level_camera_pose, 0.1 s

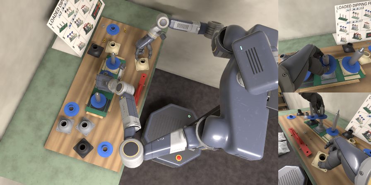R 148 1243 644, 11 87 -49, -98 0 -22, 35, tips 15 12 125, 15 81 125, 6 43 74, -10 40 66, -22 39 59. L -62 1191 493, 6 86 50, 99 0 -13, 16, tips 15 -25 124, 15 -68 125, 6 -45 63, -11 -42 56, -22 -41 51. Base. Camera 1343, 9 94 32, 100 -10 0
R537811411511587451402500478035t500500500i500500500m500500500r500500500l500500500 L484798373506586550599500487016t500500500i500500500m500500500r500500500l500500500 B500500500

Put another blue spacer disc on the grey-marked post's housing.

Rm500500499r500500499l501500500 L485807373506586550599500488001t502483496i503516496l501501501
